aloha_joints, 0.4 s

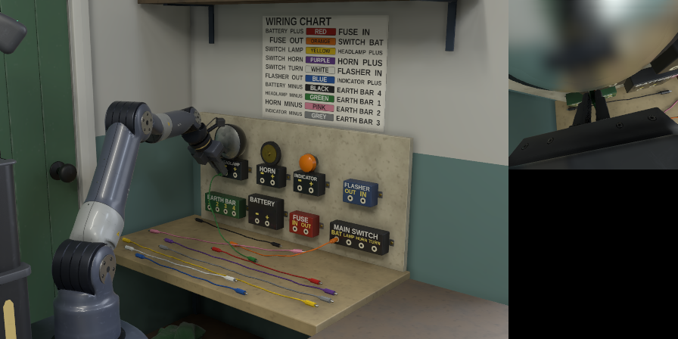R joints -22 43 50 -18 51 29, 723 210 978, 64 0 -77, 0 -100 0, 10. Torso joints 350. Base. Camera -749 -1180 1432, 74 63 -22, 65 -76 0
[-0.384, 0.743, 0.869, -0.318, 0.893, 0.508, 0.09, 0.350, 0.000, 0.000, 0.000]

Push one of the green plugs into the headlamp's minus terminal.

[-0.386, 0.738, 0.879, -0.324, 0.886, 0.514, 0.20, 0.350, 0.000, 0.000, 0.000]
